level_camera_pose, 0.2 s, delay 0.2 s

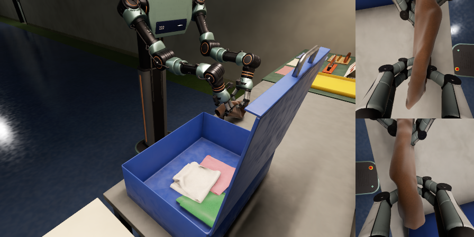R 244 531 903, 36 92 16, 62 -11 -78, 0, tips 0 -9 142, 12 4 144, -12 2 143. L 322 533 971, -23 91 -33, -66 11 75, 4, tips 0 18 143, 12 -4 144, -12 -2 144. Base. Camera 1458, 0 54 84, 100 0 0
R561633476536592516562489422000t500500500i500500500m500500500 L581633493477591467434511575004t500500500i500500500m500500500 B500500500

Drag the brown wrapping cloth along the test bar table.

R562623474536592517562489423000t500518490i500485493m500487494 L582622491477591466434511575000t500483493i500514494m500513495
